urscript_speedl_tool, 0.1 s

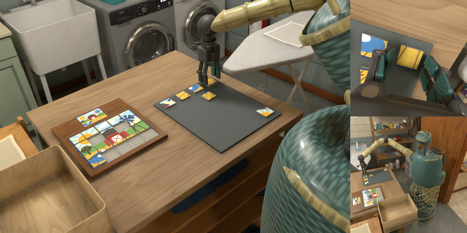R 89 750 1291, 0 100 0, 79 0 61, 62. Base. Camera 794, -5 59 80, 100 8 0

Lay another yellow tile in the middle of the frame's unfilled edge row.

speedl(in_tool([0.002, 0.000, 0.040, 0.00, 0.00, 0.00]), a=5)
rq_move(115)
set_base([0.000, 0.000, 0.00])
